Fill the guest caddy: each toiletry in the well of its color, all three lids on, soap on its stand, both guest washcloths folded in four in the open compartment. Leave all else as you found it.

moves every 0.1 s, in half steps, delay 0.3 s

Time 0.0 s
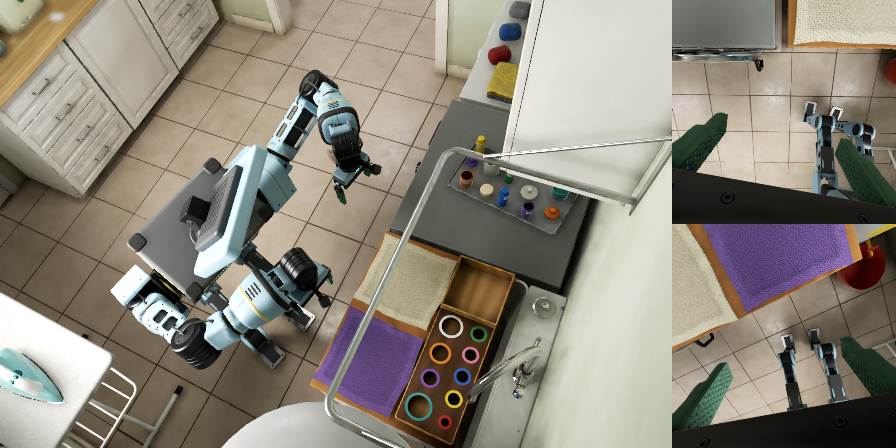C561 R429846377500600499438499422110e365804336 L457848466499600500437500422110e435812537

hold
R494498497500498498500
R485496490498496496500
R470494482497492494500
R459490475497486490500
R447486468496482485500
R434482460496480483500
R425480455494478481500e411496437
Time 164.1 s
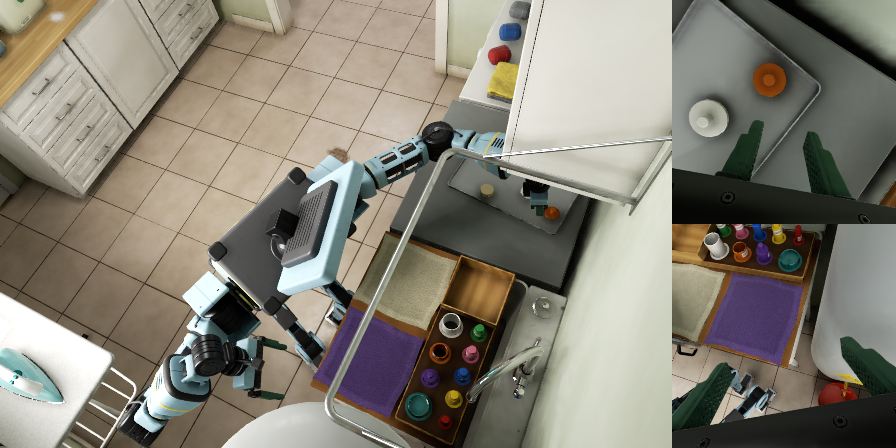C561 R414829324557582500501500400110e326829296 L600884457518598496482499402042e525842497

L513504506500498498500
hold
hold
L500500498
L500502498
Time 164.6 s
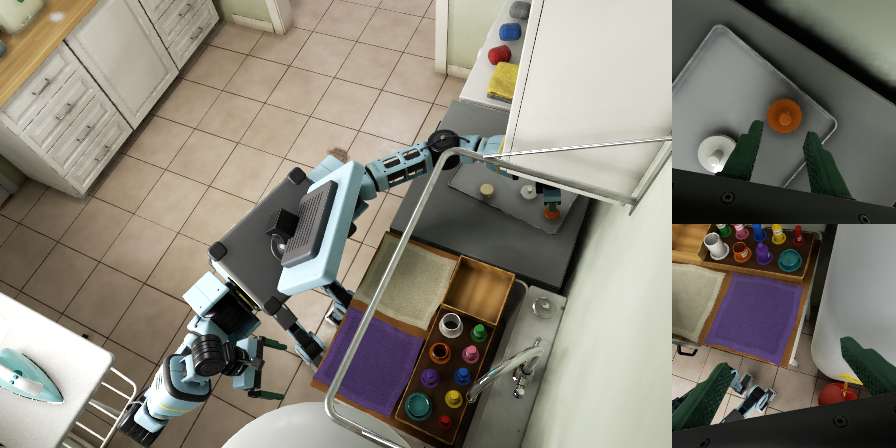C561 R414829324557582500501500400110e326829295 L610888461520598496485499401042e528843491

L502508498
L504518498
L506528499
L508534499
L508536499
L508536497
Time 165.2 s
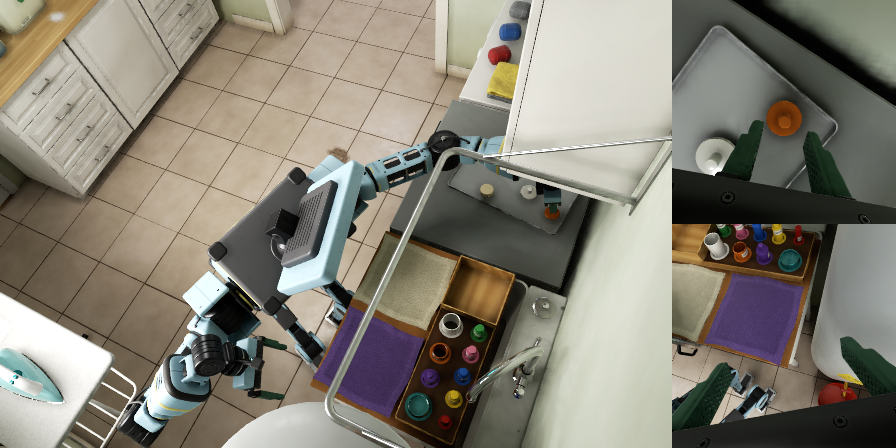C561 R414829324557582500501500400110e326829295 L611890461520598496485500401042e528844490

L506528497
L504518498
L502508500
hold
L500500500
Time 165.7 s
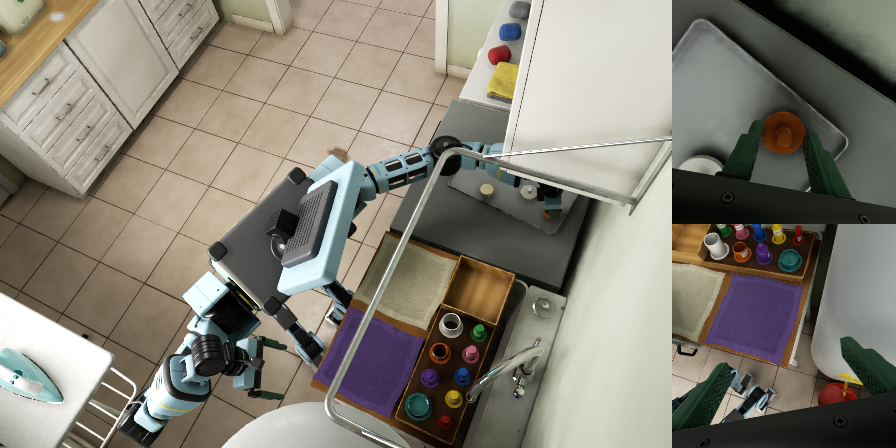C561 R414829324557582500501500400110e326829295 L613899460520598496485500401042e529847487

L500500500500500500493
hold
L500500500500500500493
L500500500500500500493
hold
L500500500500500500493
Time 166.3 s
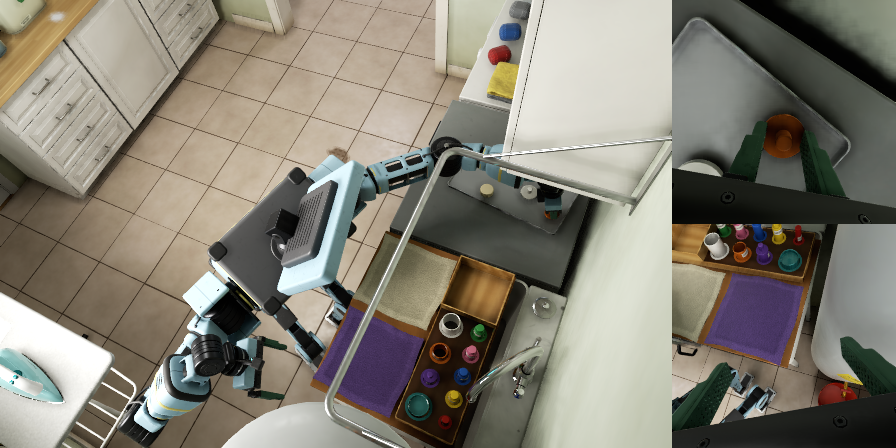C561 R414829324557582500501500400110e326829295 L613900460520598496485499401035e529847487

hold
L500500500500500500493
hold
L500500500500500500494
hold
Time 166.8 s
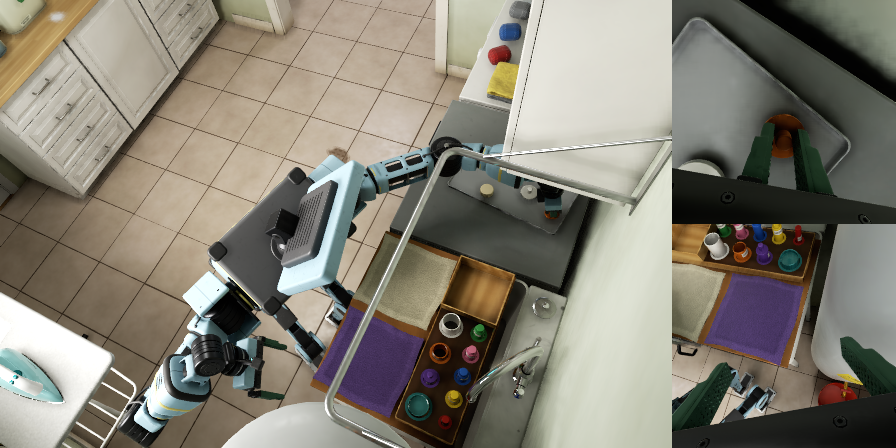C561 R414829324557582500501500400110e326829295 L613900460520598496485499401021e529847487

L500500500500500500494
L500500500500500500504
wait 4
L500488500
L500474500
L496458498
L491448495
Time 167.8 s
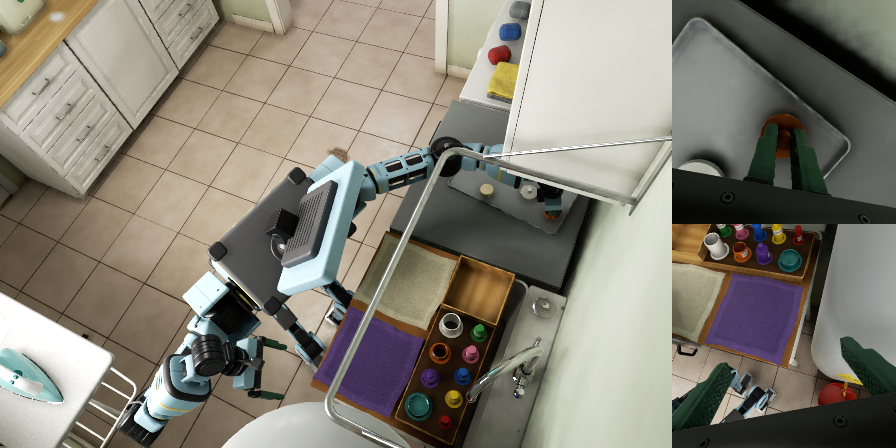C561 R414829324557582500501500400110e326829295 L613900460520598496485500401015e529847487

L472444485500502500500e491474527
L449446470500506500500e481482542
L430454460500508500500e481494546
L421462455500508502500e481494542
L419470451500508502500
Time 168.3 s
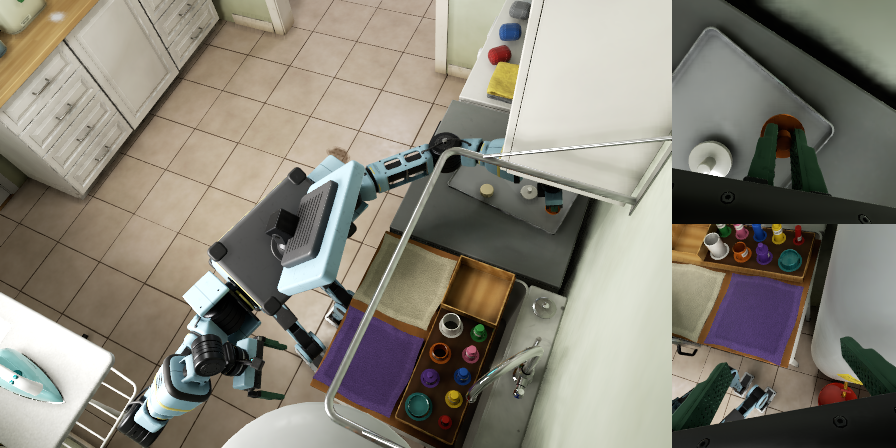C561 R414829324557582500501500400110e326829295 L611890459520598496485500401015e528843490

L418472444500510502500
L420476441500510502500
L423478437500508502500
L425482431498508502500
L428484429498508500500
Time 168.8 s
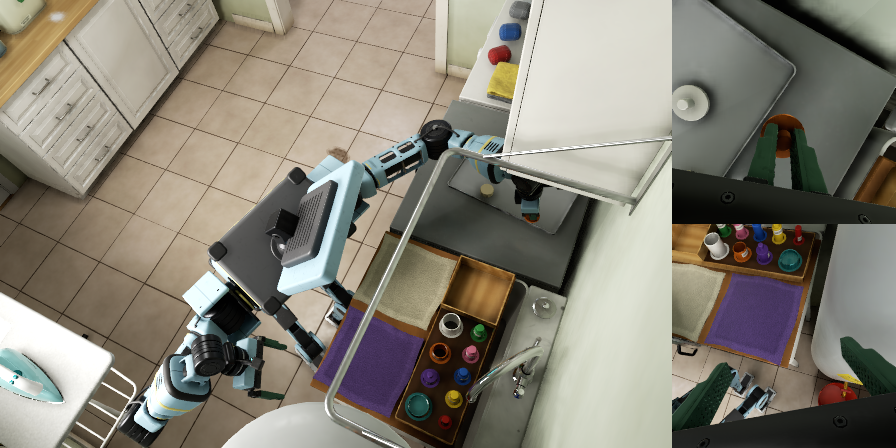C561 R414829324557582500501500400110e326829296 L592879448520598495477500403015e523841500

L428486427500508500500e512490479
L430490426500508502500e516490470
L432490424500508502500e518492462
L432492424500508502500e519492456
L434490422500508500500e520490450
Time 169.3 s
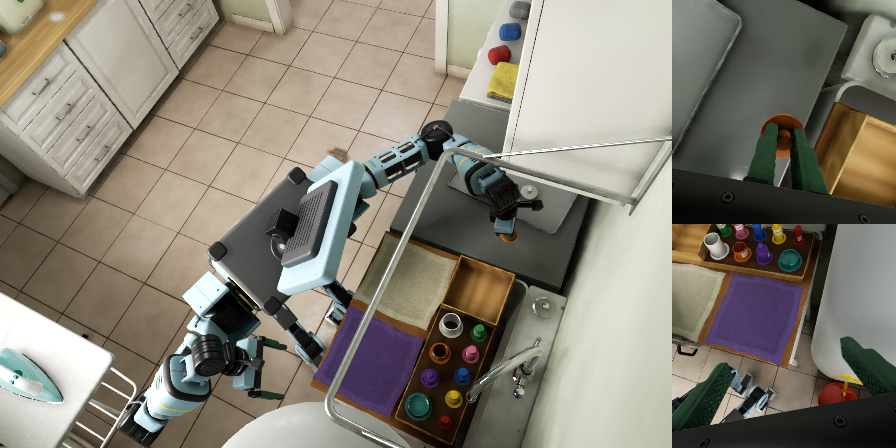C561 R414829324557582500501500400110e326829296 L569873428520598493469500405015e524840498

L434492422500508500500e520490444
L434494422500510500500e519490440
L434494422500510500500e516488433
L437494420500508500500e514488429
Re498500502 L439496419500508502500e509486424
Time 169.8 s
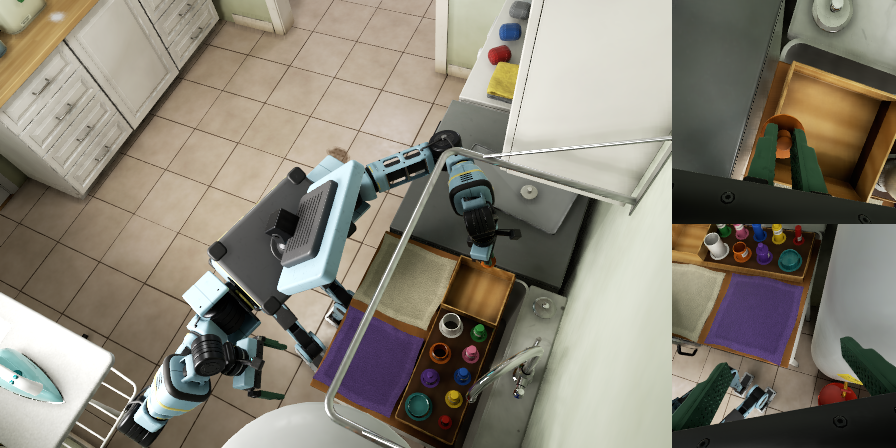C561 R414829324557582500501500400110e326829296 L552871409519598492463500407015e529838484

L441498419500506502500
L443498417498506500500
L445498413498506500500
L447502413500508500500
L449504414500508500500e486490414
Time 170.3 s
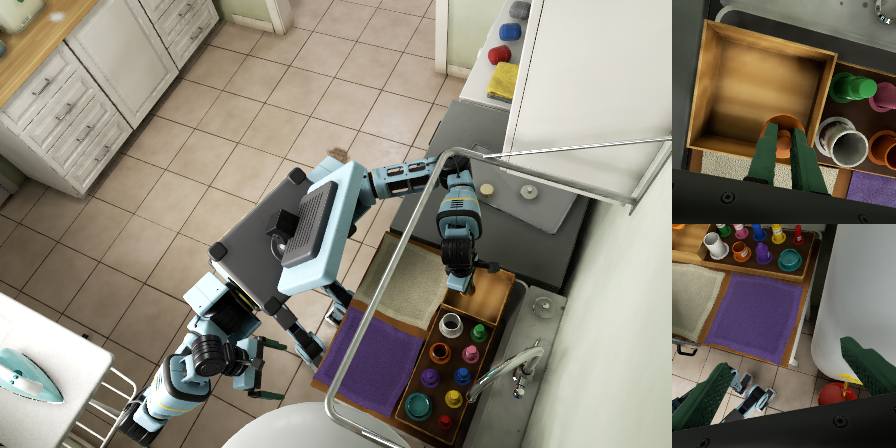C561 R414829324557582500501500400110e325829296 L533870385518598491455500411015e533834464

L451506414500506500500e480488413
L455508416498504500500e477494419
L460514423
L470526442
L482536464
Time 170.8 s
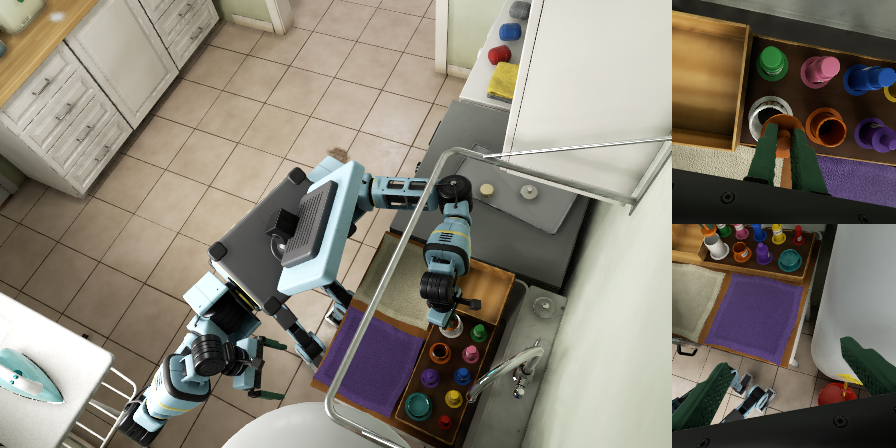C561 R414829324557582500501500400110e325829296 L521870363518598490450500413015e530832439

L492534483
L498526496
L500514500
hold
hold
